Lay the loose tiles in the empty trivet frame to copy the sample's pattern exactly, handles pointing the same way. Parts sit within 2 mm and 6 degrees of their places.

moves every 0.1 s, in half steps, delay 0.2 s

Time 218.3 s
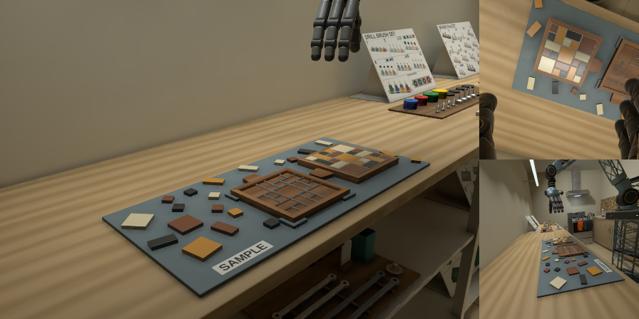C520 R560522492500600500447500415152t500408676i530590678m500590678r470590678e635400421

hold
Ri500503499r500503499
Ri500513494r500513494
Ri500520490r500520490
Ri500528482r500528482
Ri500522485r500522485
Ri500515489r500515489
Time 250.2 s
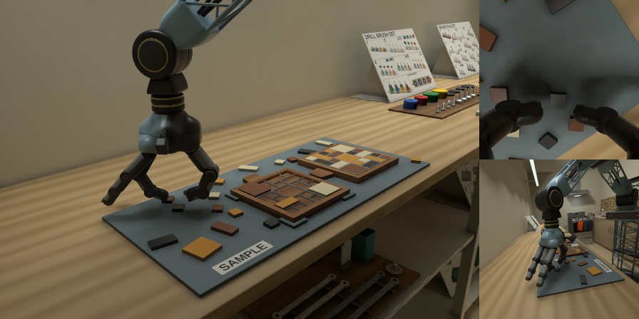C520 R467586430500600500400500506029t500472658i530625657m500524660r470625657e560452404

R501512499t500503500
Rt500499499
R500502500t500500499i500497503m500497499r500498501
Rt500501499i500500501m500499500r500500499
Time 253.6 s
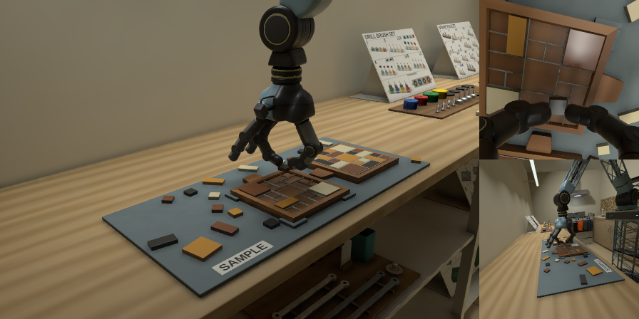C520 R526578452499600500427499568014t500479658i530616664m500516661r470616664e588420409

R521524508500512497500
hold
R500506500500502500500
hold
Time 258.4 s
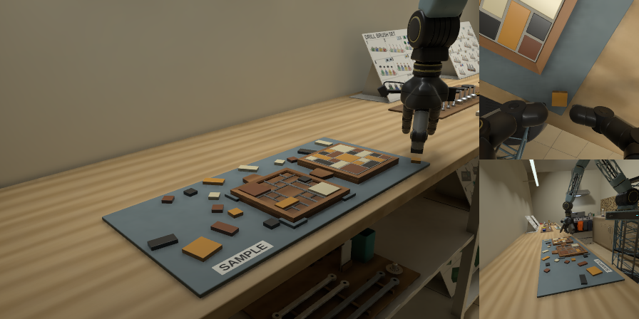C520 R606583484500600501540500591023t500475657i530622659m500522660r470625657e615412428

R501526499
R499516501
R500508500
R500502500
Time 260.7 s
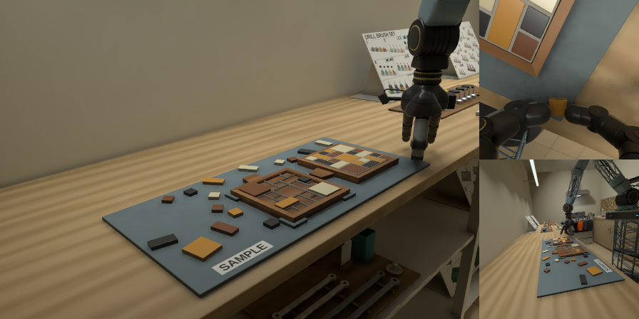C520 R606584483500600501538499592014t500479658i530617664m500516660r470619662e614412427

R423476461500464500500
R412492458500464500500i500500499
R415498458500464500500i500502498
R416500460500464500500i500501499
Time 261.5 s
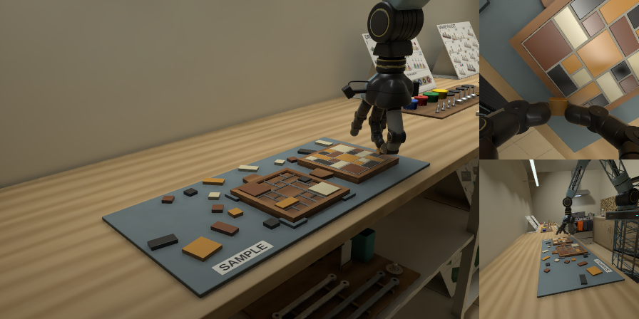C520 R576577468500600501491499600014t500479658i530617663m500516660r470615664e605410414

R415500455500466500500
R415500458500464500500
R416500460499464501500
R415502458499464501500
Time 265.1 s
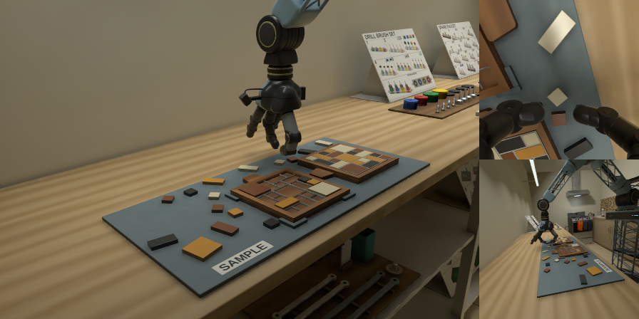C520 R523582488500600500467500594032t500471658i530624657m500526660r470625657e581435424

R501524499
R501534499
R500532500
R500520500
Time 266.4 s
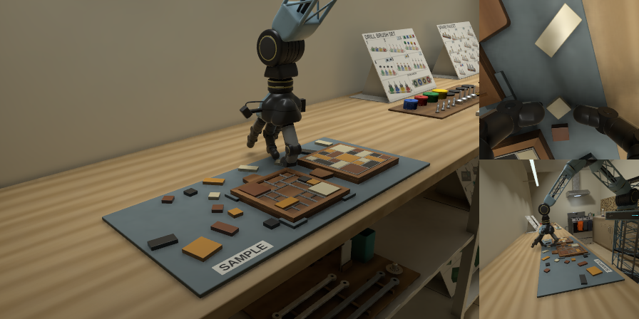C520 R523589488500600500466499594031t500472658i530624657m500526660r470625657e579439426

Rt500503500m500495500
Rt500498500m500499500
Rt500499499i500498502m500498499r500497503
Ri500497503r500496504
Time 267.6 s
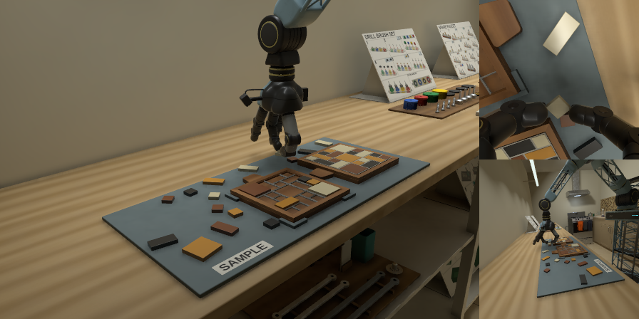C520 R524579482499600501477499597023t500475658i530616664m500521660r470617663e582431419

R507512411499534499500
R505524439499526499500
R500526467499518499500
R501520489499510499500
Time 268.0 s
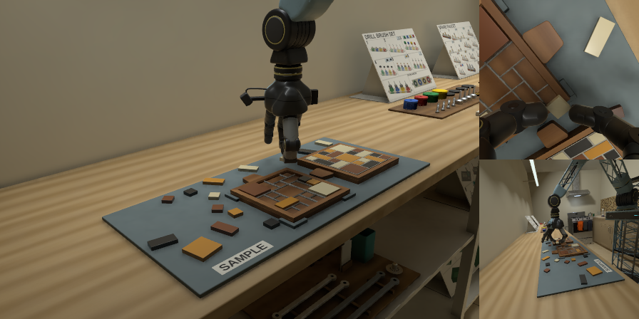C520 R525580465499600501502499600023t500475658i530615664m500521660r470616664e580426407

hold
R500502500500502500500
hold
hold
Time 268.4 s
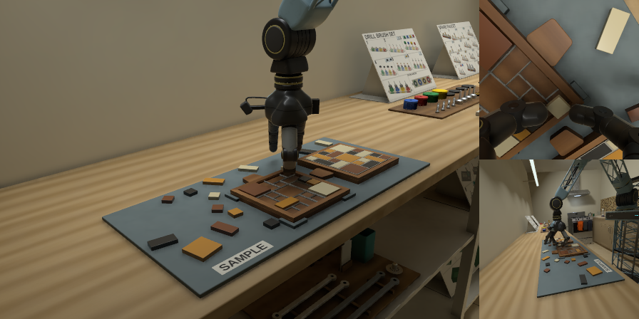C520 R525583463500600500507500600023t500475658i530615664m500521660r470616664e578427406

R500504500
R500508500
R500512500
R500514500
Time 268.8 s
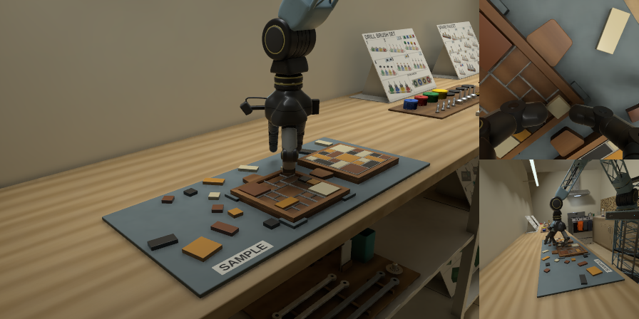C520 R525583463500600501507499600023t500475658i530615664m500521660r470616664e578428406

R503512500
hold
R500502500
hold
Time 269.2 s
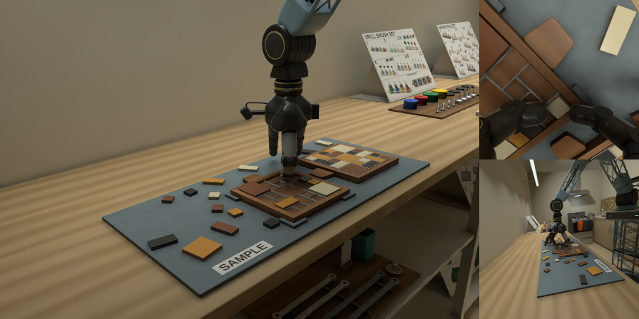C520 R525586463500600501507499600023t500475658i530615664m500521660r470616664e577429407

hold
hold
Rt500501500m500499500
R500496500t500499500m500501500
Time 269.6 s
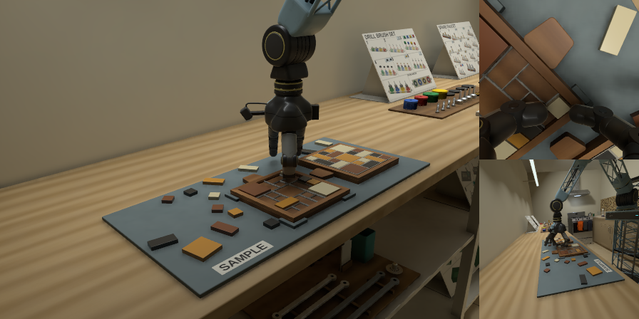C520 R525586463500600501507499600023t500475658i530615664m500521660r470616664e577429407

R500488500
R503478503
R506468516500506500500t500497500i500503498m500504500r500503498
R509464535500512500500t500497500i500506495m500505500r500506496
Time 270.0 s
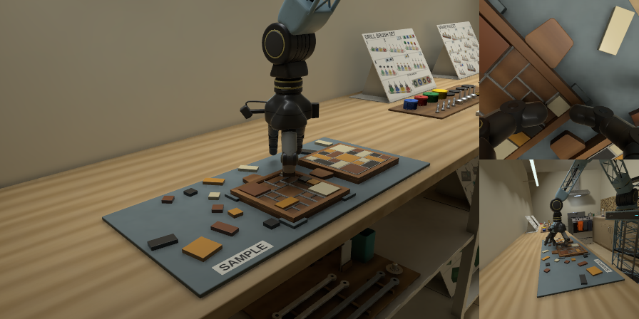C520 R525584463500600501507499600024t500474658i530615664m500522660r470616664e578428406

R512472559500518500500i500507494r500507495
R518486578500522500500i500506495r500505496
R522498588500524500500
R522502585500522500500r500501499
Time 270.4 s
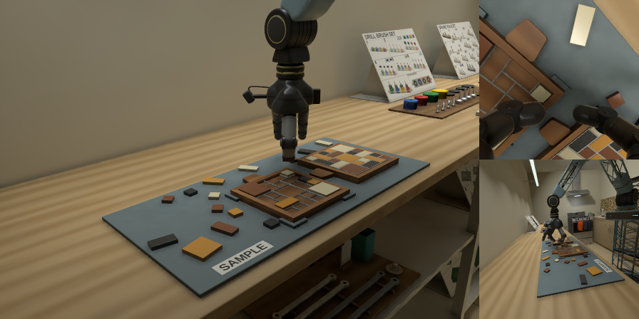C520 R528578474500600501518499598031t500472658i530622659m500527661r470623658e580427409

R518506575500520500500i500502499r500501499
R515514559500518500500
R509516537501514501500r500502498
R506516519501510501500
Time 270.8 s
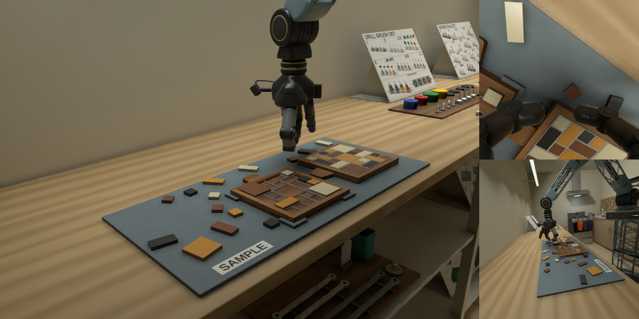C520 R531579489500600500533500594032t500471658i530626656m500527661r470623659e579433417

R501510507
hold
hold
hold
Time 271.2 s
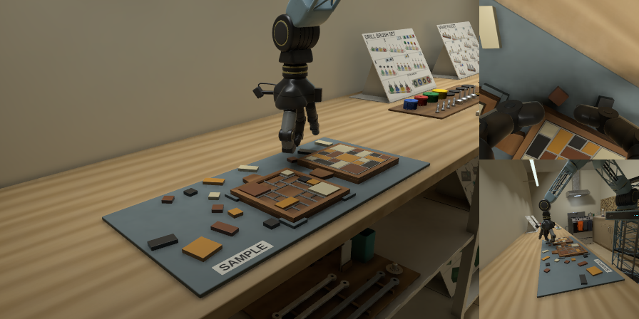C520 R532582492500600501537500593032t500471658i530625657m500527661r470623659e579435419

R501514499
R501528499
R501534499
R500526500
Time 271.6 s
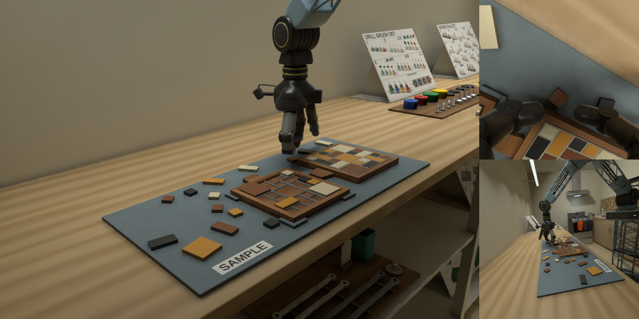C520 R532584492500600501537500593032t500471658i530625657m500527661r470623659e578436420

R501516499
R500508500501500499500
hold
hold
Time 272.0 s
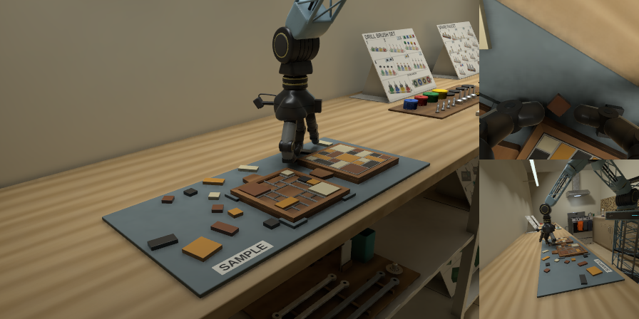C520 R532588492500600501537499593032t500471658i530625657m500527661r470623659e577438421

hold
Rt500502500m500498499r500502498
R500502500t500505500m500494499
hold
Rt500504500m500495500
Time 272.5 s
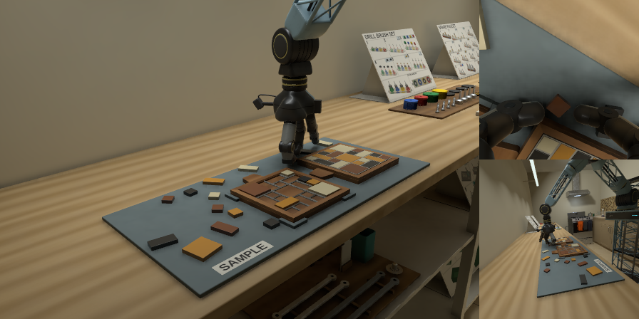C520 R532588492500600501537499593031t500472658i530625657m500526660r470622659e576439421

Rt500503500m500496500
Rt500498500m500499500
Rt500499499i500498502m500498499r500501499
Rt500500499i500496503m500497499r500499500
R501498499i500496504r500499501
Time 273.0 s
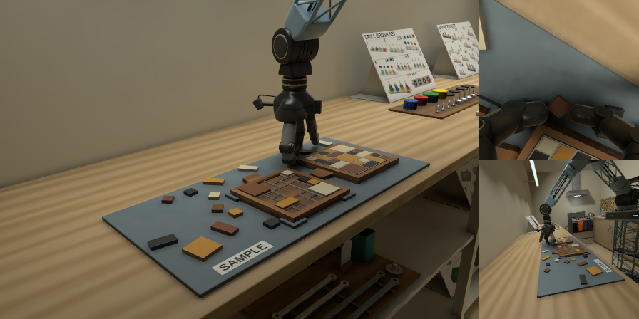C520 R532589492500600501537499593023t500475658i530625657m500522660r470622660e576439421

R501488499i500497503
R500474497i500495504r500501499
R497456487500496500500i500497502
R490446471500492500500i500499500
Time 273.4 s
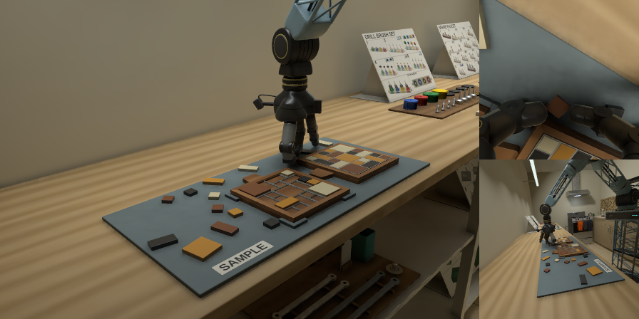C520 R532587492500600501537499593023t500474658i530621660m500521660r470619662e577437420

R482452441500488500500r500499501
R474468416499488499500r500497502
R470486401499486499500
R469496399500486500500r500500499
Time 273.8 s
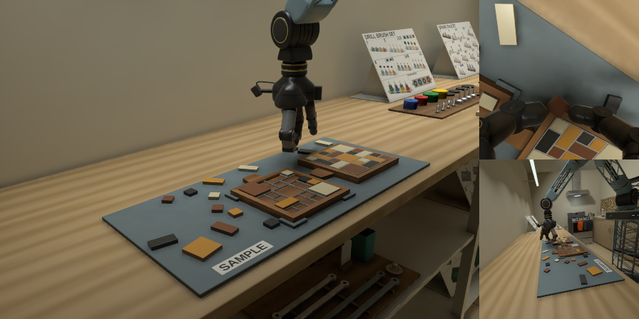C520 R530578483500600501531499595023t500474658i530614666m500521660r470619662e579429412

R471502398500486500500r500499501
R470504401499488499500
R475512415497488500500
R480520435499490501500
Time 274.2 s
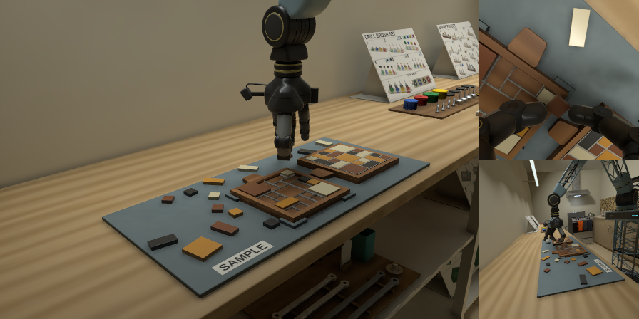C520 R523577462500600501522499598023t500474658i530614666m500521660r470617663e578425400

R488524460500492500500r500500499
R493522480499494499500
R498514494
Rr500501500
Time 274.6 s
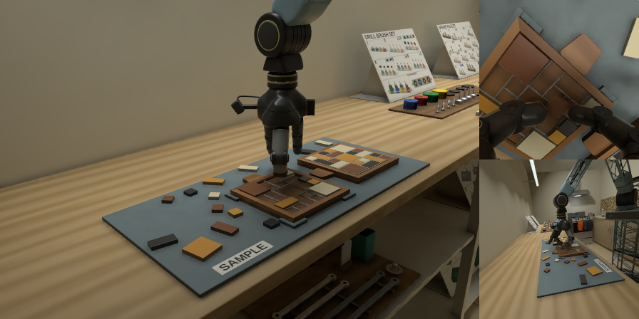C520 R520581450500600501515499599023t500474658i530614666m500521660r470615665e576426397

hold
hold
R501506501501500501500
R501514501r500502498
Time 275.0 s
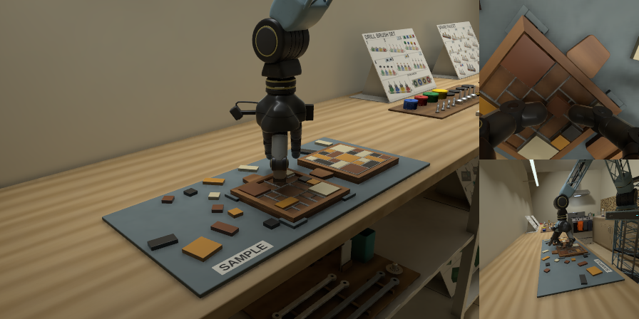C520 R520582450500600500514500599023t500474658i530614666m500521660r470617664e576426397

R503516500
R501516501
R501510501r500498501
R500506500
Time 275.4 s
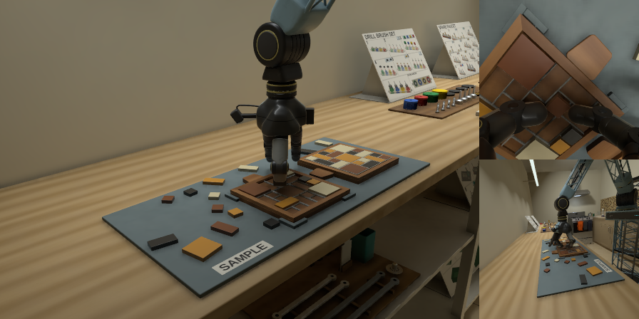C520 R520585450500600501514499599023t500474658i530614666m500521660r470618663e575428398

hold
hold
hold
R500498500i500503498m500499500
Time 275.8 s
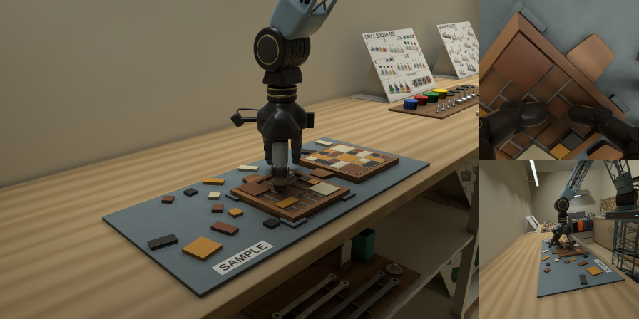C520 R520586450500600501514499599023t500474658i530614666m500521660r470615664e574428398

R500496500t500499500i500501500m500499500
R500484500m500501500
R496474501
R477464507t500498500i500502498m500504500r500502498
R454464514500502500500t500497500i500507495m500505500r500506496
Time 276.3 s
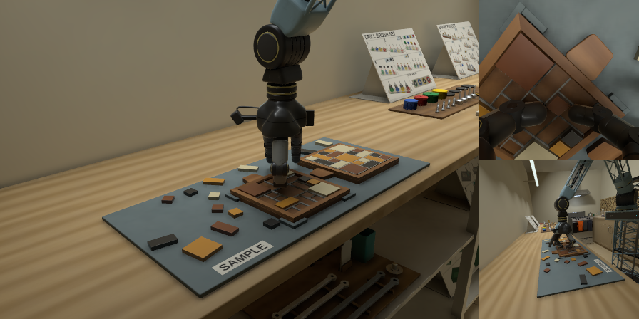C520 R520583450499600501515499599024t500474658i530614666m500521660r470615664e575427397

R424476522500504500500t500498500i500508493m500505500r500507494
R405490528499506499500i500508494r500506495
R395498532499506499500i500505496r500503497
R395502532500504500500i500503497r500505496
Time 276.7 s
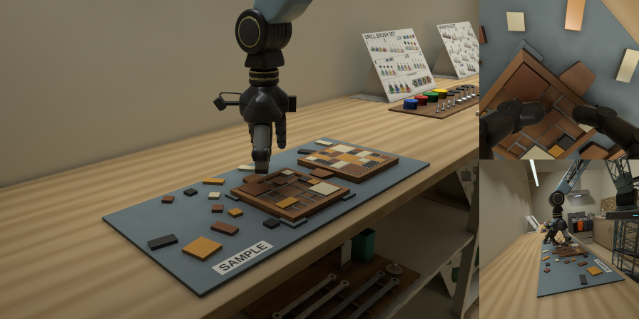C520 R506578454500600501517499599031t500472658i530621660m500526660r470620661e571432397

R409506527501504501500i500501499r500505496
R426512523501504501500r500505496
R452516516500504503500
R474518510i500505496
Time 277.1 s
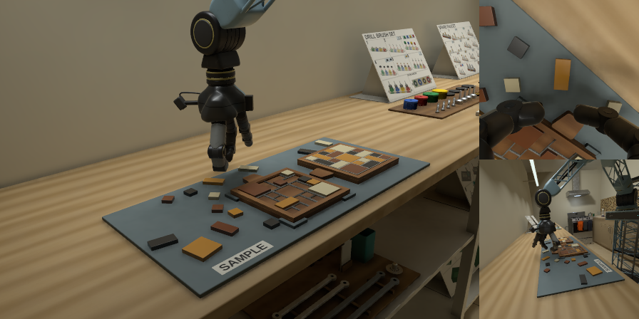C520 R487579460501600501520499598032t500471658i530621660m500527660r470624658e562445400

R491512505
Ri500503497
hold
hold
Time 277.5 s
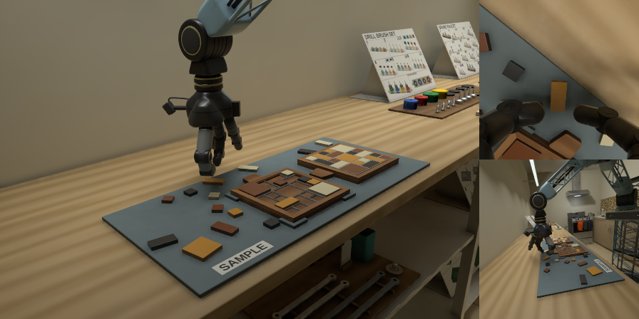C520 R483582461500600500521500598032t500471658i530625657m500527660r470625657e560449402

hold
R501510499t500502500m500498500
R501518499501502499500t500501500m500499500
R500524500i500497502m500498499r500497502
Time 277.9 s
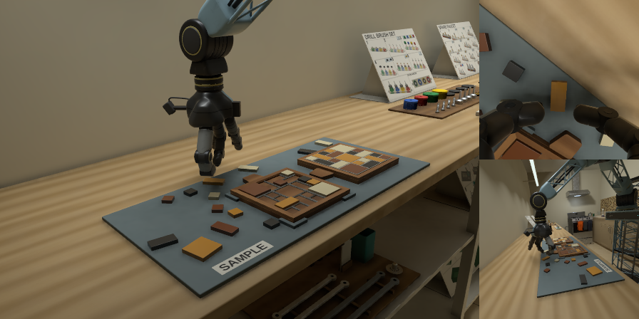C520 R483582461500600500521500598032t500471658i530625657m500527660r470625657e560449402

R499524499t500501500i500500501m500499500r500499500
R500520500r500501499
R501518501i500499501m500498500r500500501
R500512500i500496504m500498499r500497503
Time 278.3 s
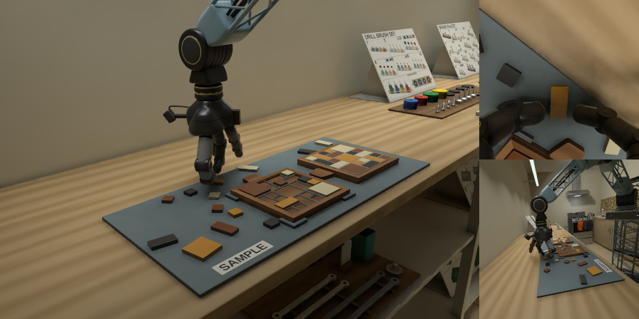C520 R483587461500600501522499598029t500472658i530624658m500525660r470623658e559452402

Rt500503500i500501499m500497500r500501500
R500500500t500501499i500501500m500498499r500499500
R500500500i500498501r500498502
Rt500502500i500502498m500500501r500502499
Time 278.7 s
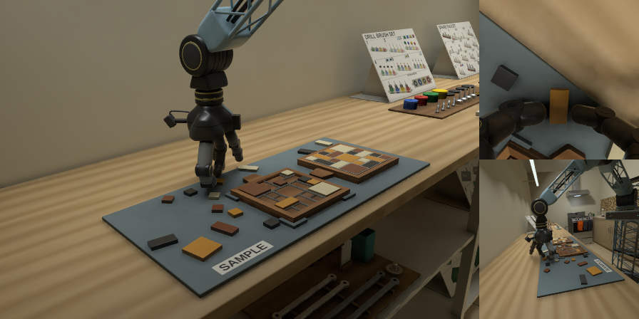C520 R483589461500600501522499598025t500474658i530623658m500522660r470623658e558453402

Rt500501500i500499500m500499500r500500501
Ri500503497m500500501r500502498
Rt500503500m500496500
Rt500505500m500495500
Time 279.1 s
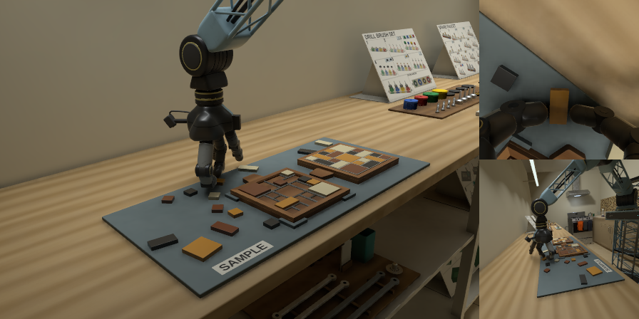C520 R483589461500600501522499598023t500475657i530622658m500522660r470623659e558453402

hold
Rt500504500i500501500m500495500
Rt500503500m500495500
Rt500498500m500499500
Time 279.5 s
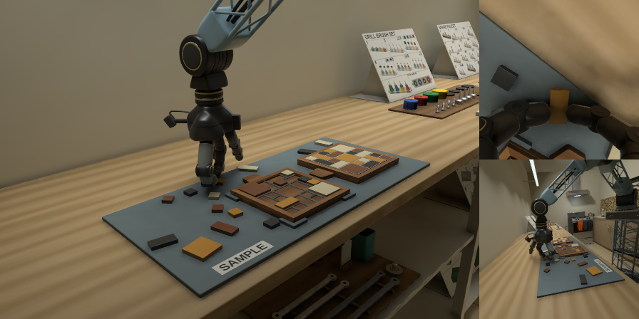C520 R483589461500600501522499598015t500479658i530625656m500517660r470625657e558453402

Rt500499499i500497503m500498498r500497503
Rt500501499i500496504m500497498r500494505
Ri500496504
Rr500497503
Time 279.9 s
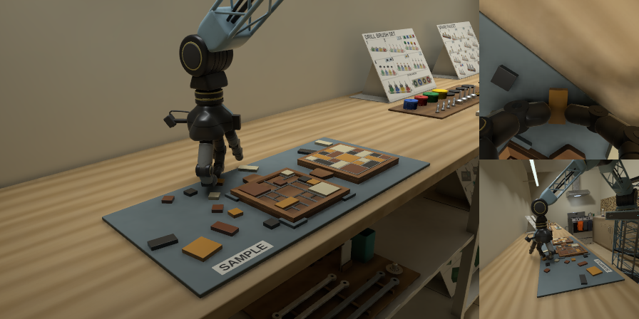C520 R483589461500600501522499598014t500478658i530623658m500516660r470623659e558453402

R500492500i500498502r500497503
R503482500500498500500i500499501r500497502
R506466500500490500500r500499501
R513456499500478500500r500502499
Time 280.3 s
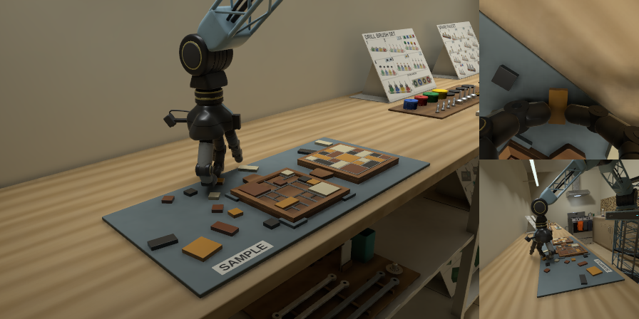C520 R483587461500600501521499598014t500478658i530620662m500516660r470618663e559452402

R531452496500470500500
R553458493500464500500
R568474493499462499500
R573486494499462499500
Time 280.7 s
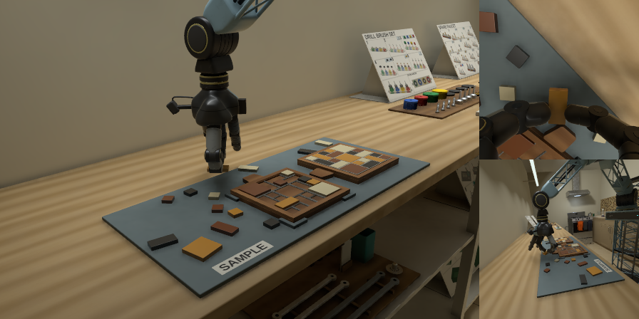C520 R490579460500600501502499600014t500478658i530620661m500516660r470618663e565442402

R574496493499462499500
R576498492500462500500
R576500492499462499500
R576500492499462499500
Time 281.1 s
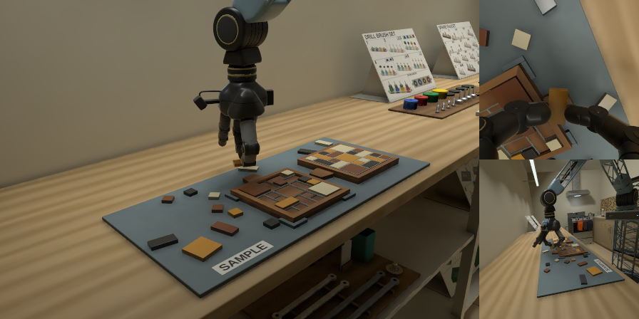C520 R505577459499600501474499597014t500478658i530620661m500516660r470618663e574431404

R576502492499462499500
R573506491500462500500
R561516494499466499500
R547522496499470499500
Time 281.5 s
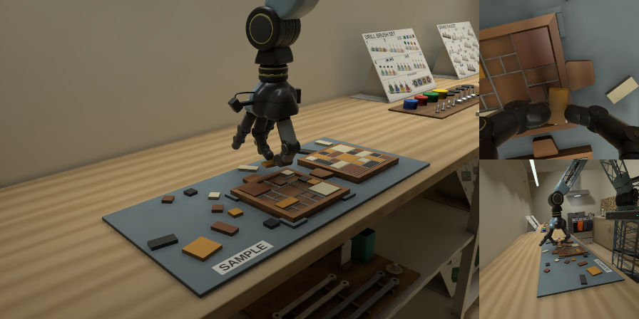C520 R520578457499600501449499586014t500478658i530620661m500516660r470618663e583424408

R527524497499478499500
R513518499500486500500
R503510500500492500500
hold
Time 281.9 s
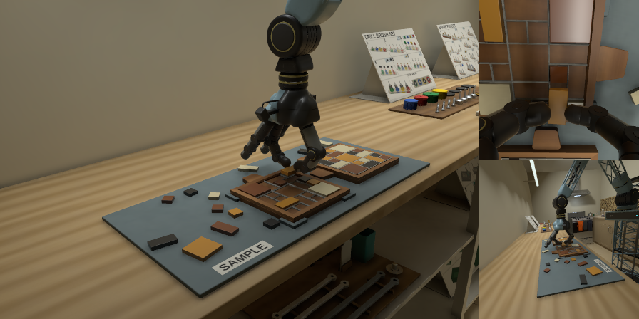C520 R527582457499600501435499576014t500478658i530620661m500516660r470618663e585423411

hold
hold
R500506500
R500510503
R499512501
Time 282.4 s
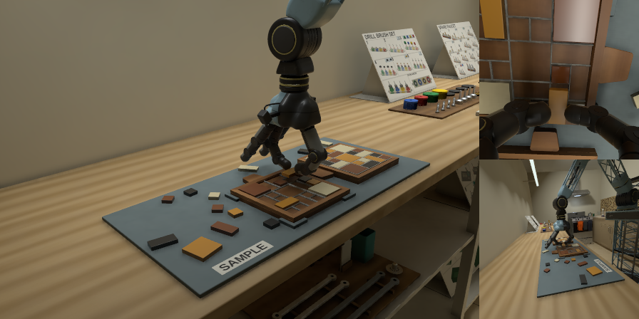C520 R527582457499600500434499575014t500478658i530620661m500516660r470618663e585424412

R499512501500498500500
hold
R499504501
hold
